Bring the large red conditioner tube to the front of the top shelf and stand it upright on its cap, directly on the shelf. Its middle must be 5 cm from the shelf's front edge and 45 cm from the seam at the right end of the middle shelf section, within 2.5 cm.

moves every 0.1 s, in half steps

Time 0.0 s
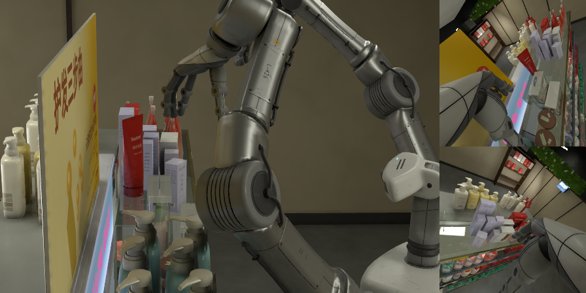C516 R527577721500600500424500565104t509490633i525612635m507613635r489613631e606587681 L494581588500600500576500435104t509510633i525388635m506387635r489387631e511593509

R504500499 L504498499
L498500512t501496501i500504501m500504500r500504500
L487502532502498502500t501493501i500507501m500507500r500507500
L475506555502496502500t501491500i500509500m500510500r500510500
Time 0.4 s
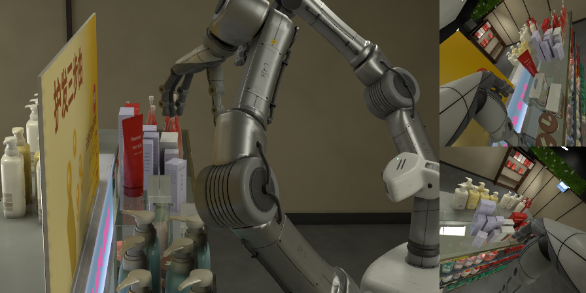C516 R527577720500600500424500565104t509490633i525612635m507613635r489613631e606587681 L491581592500600501577501436094t510504634i525394636m506393635r489393631e510593511

R506500503 L463510575502496502500t502490500i500509500m500510500r500510500
L457512588501494504500t502490500i500510500m500510500r500510500e491484557
L457512590503494505500t502490500i500510500m500510500r500510500e492484562
L459512589503496505500t502490500i500510500m500511500r500510500e489488565
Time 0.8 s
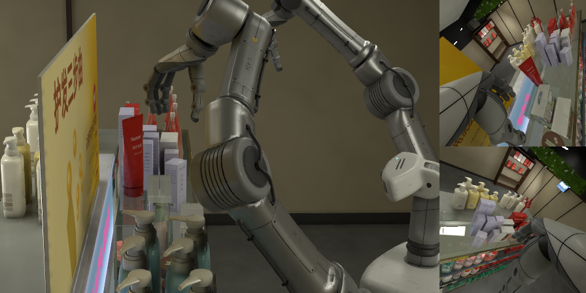C516 R527578721500600500424500565104t509490633i525612635m507613635r489613631e606587681 L481584611498600501579502439068t512491634i525407636m506407635r489406631e508589523

L458512586503496505500t500496500i500500499m500501500r500505500e488492571
L458512586505494505500t501485499i500506500m500504500r500504500e490494573
L455512588505494505500t500499500i500502500e489496577
L455512590503494505500t500496500i500504500m500503500e491498582
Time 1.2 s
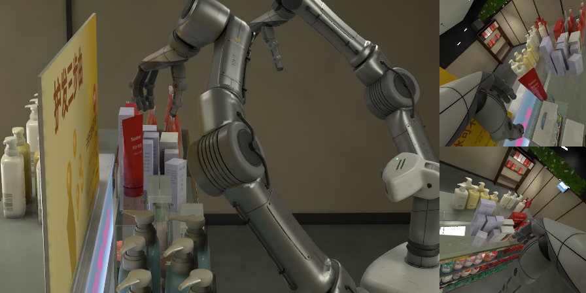C516 R527577721500600500424500565104t509490633i525612635m507613635r489613631e607587681 L470587631496600503581505442055t513483634i525412636m506412635r489412631e507587539

L455512590503494505500t499505500i500500499m500501500e494502588
L455512588503494505500e495506590
L455512588505494505500e499512595
L458510586505494507500i500500501e502516600
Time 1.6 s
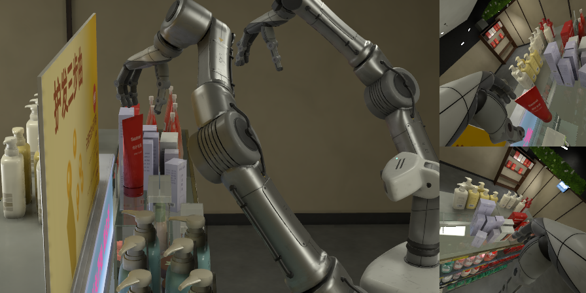C516 R527578721500600500424500565104t509490633i525612635m507613635r489613631e607587681 L460590650493600504584508446058t513486634i525412635m506412635r489412631e506588558

L458510582e505520606
L464508569503496505500e509522595
L476508549503496505500
L488502526
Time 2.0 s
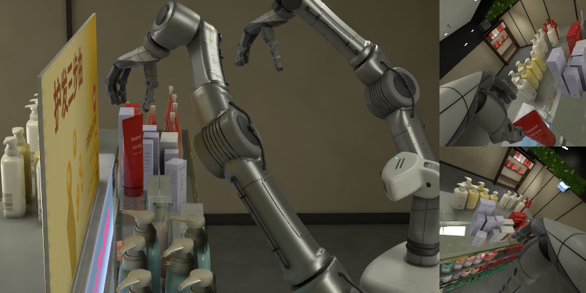C516 R527578721500600500424500565104t509490633i525612635m507613635r489613631e607587682 L452592665491599505585510448058t513486634i525412636m506412635r489412631e508592577

R503498492 L497498506
hold
hold
hold
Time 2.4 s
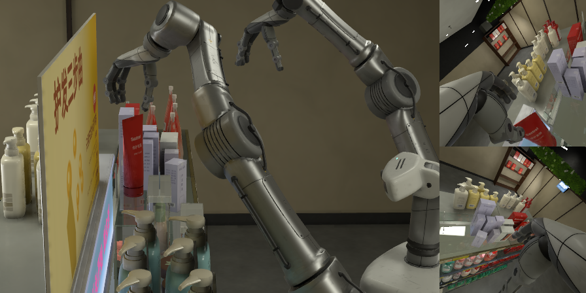C516 R527577721500600500424500565104t509490633i525612635m507613635r489613631e607587681 L452591665490599506585511448058t513486634i525412636m506412635r489412631e508592579

hold
hold
hold
L505498495
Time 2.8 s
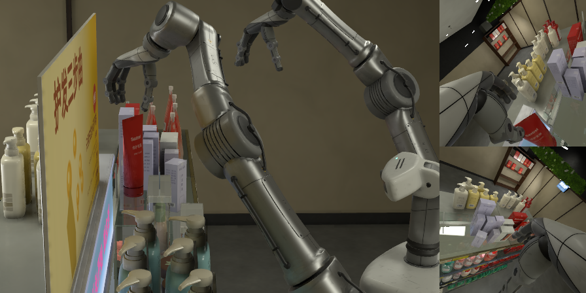C516 R527578721500600500424500565104t509490633i525612635m507613635r489613631e607587681 L452592665490599506585511448058t513486634i525412636m506412635r489412631e508593579

hold
hold
hold
L502520498497500495500t500498500i500502500m500502500r500502500
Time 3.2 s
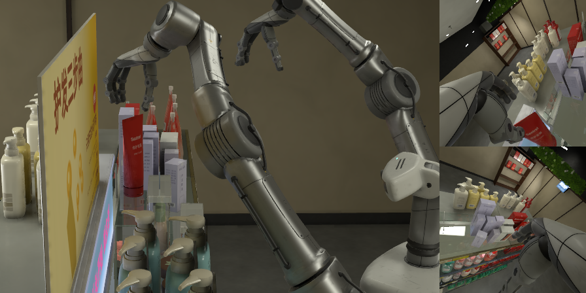C516 R527577721500600500424500565104t509490633i525612635m507613635r489613631e607587681 L452592664491599505585511448058t513486634i525413636m506412635r489412631e508592579

L502544500494500489500t501494500i500506500m500506500r500506500
L502556500494500487500t501491500i500509500m500509500r500509500
L500556498494500489500t501496500i500505500m500505500r500505500
L503552494495500493500t501497500i500505500m500505500r500505500
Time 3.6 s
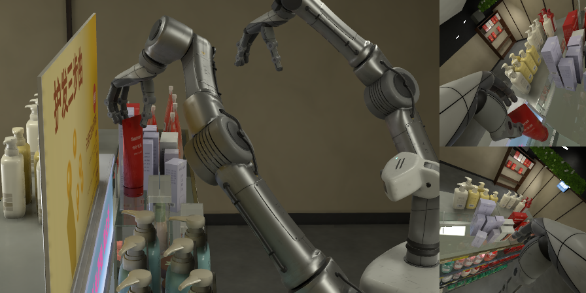C516 R527578721500600500424500565104t509490633i525612635m507613635r489613631e607587681 L452604665499600500586501448043t514479634i525420636m506420635r489420631e504595577

L505548495t500497500e481508483
L505542495e484506483
L505536497t500499500i500502499
L503522496t500497499i500503499m500502499
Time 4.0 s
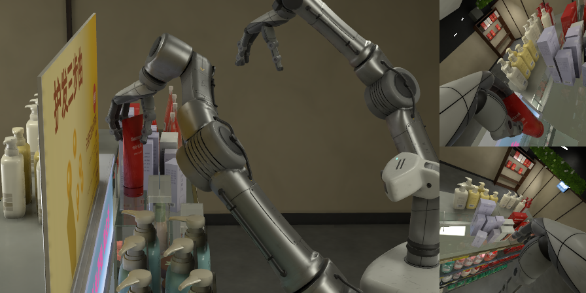C516 R527577721500600500424500565104t509490633i525612635m507613635r489613631e607587681 L453613664499600500585500448037t514476634i525424635m506423635r489423631e500596572

Lt500501500i500500499m501500500
Lt500497500i500501500m500501500
Lt500501501i500500501r500501500
L504498499t500497500i500503500m500504500r500505500
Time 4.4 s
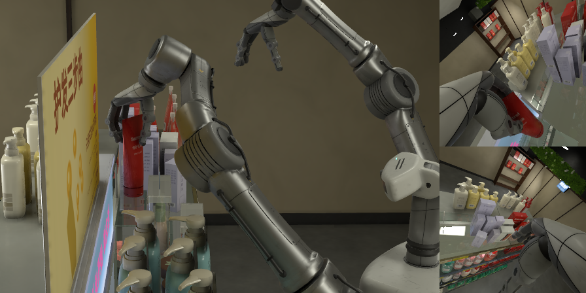C516 R527578721500600500424500565104t509490633i525612635m507613635r489613631e607587681 L453614665500600500585500448034t514475634i525425635m506424635r489423631e500597571

Lt501496500i500504500m500505500
Lt501495500i500505500m500505500r500505500
Lt501496500i500504500m500505500r500505500
Lt501497500i500505500m500505500r500505500
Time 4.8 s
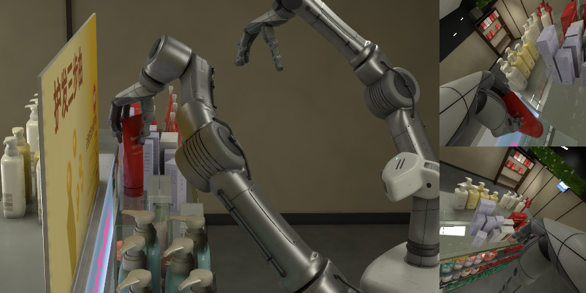C516 R527577721500600500424500565104t509490633i525612635m507613635r489613631e607587681 L453613665500600500585500448023t515470634i525431635m506431635r489430631e500597571

Lt501496500i500505500m500505500r500505500
Li500504500m500505500r500505500
Lt501496500i500505500m500505500r500505500
Lt501496500i500505500m500505500r500505500
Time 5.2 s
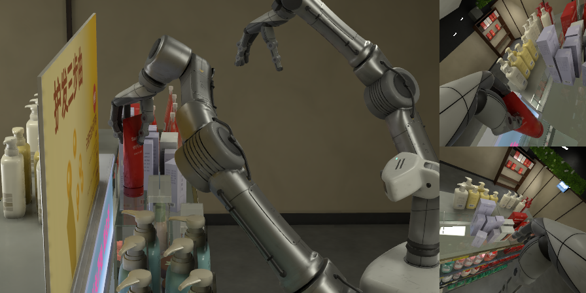C516 R527578721500600500424500565104t509490633i525612635m507613635r489613631e607587681 L453613665500600500585500448014t516467634i525437636m507437636r489437631e500597571

Lt501495500i500505500m500506500r500505500
Lt501494500i500506500m500506500r500505500
Lt501493500i500506500m500507500r500506500
Lt501492499i500507499m500507499r500506500
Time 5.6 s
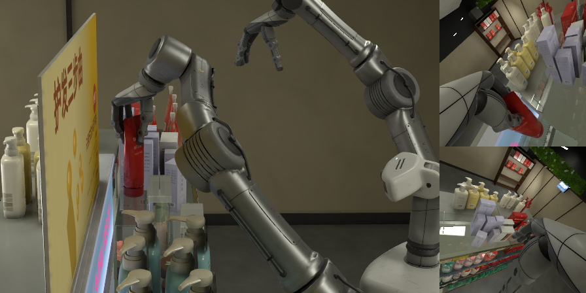C516 R527578721500600500424500565104t509490633i525612635m507613635r489613631e607587681 L453613665500600500585500448007t516465636i525442636m507442637r489443632e500597571

Lt501496499i500508498m500508498r500506499
Lt501491498i499505499m500504498
L503498496t501490498i498504499m499503498
L503490496r500502500
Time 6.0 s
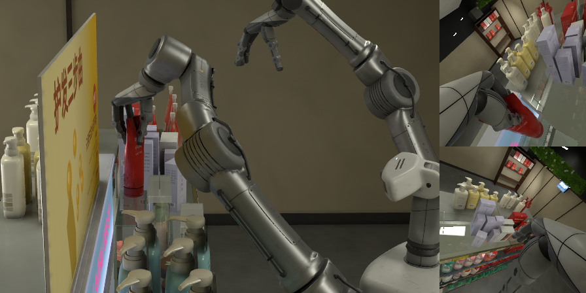C516 R527578721500600500424500565104t509490633i525612635m507613635r489613631e607587681 L453613665500600500585500448003t516464635i525445636m507444636r489447631e500597571

L503480496t501490497i499504498m500504498
L502470498
L504468499t501491498
L505476497500500500500
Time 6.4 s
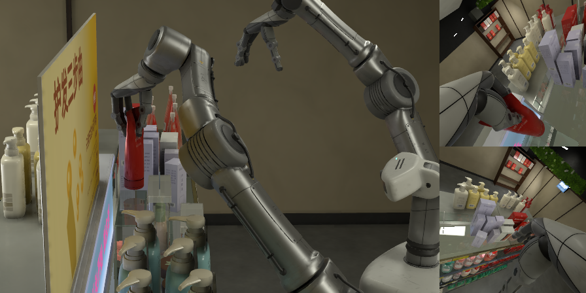C516 R527578721500600500424500565104t509490633i525612635m507613635r489613631e607587681 L453608665500600500585500448001t516463635i525445635m507445636r489448632e502596574

Li499504499
hold
hold
L503498496t501491498
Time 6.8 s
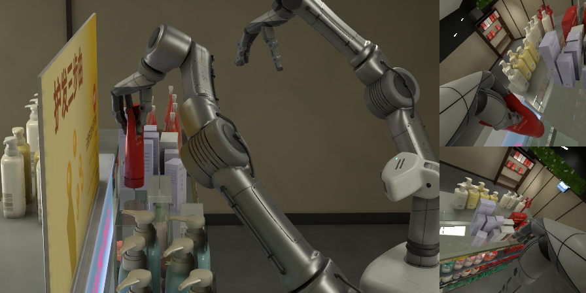C516 R527577721500600500424500565104t509490633i525612635m507613635r489613631e607587681 L453607665500600500585500448001t516463636i525445636m507445636r489448632e502596575

hold
L505496497
Lm499504499
L505496495
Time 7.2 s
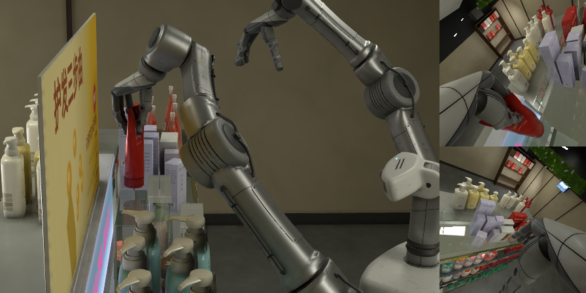C516 R527578721500600500424500565104t509490633i525612635m507613635r489613631e607587681 L453607665500600500585500448001t516462636i525445636m507445637r489448632e502596575

hold
Lt501491497i499505498
Lm500504498
hold
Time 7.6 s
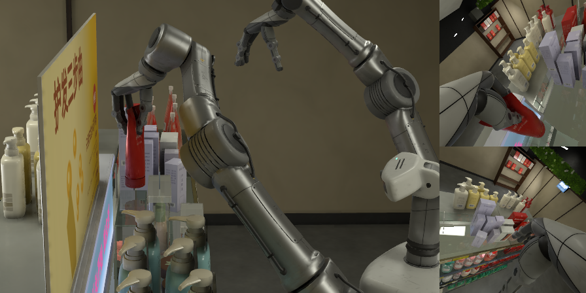C516 R527578721500600500424500565104t509490633i525612635m507613635r489613631e607587681 L453607664500600500585500448000t516462635i525446635m507446636r489448632e502596574

hold
hold
hold
hold
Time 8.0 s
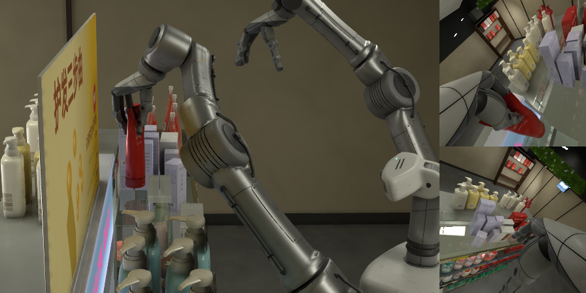C516 R527578721500600500424500565104t509490633i525612635m507613635r489613631e607587681 L453607664500600500585500448000t516462635i525446635m507446636r489448632e502596575

hold
hold
hold
L518496513
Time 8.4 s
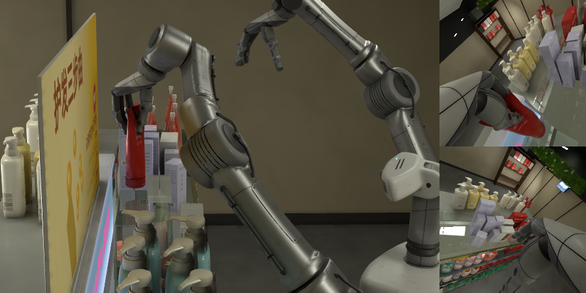C516 R527578721500600500424500565104t509490633i525612635m507613635r489613631e607587681 L453607665500600500585500448000t516462635i525446635m507446636r489448632e502596575

L534496530
L551496549e528498551
L565496561e538500563
L572502568e541506570
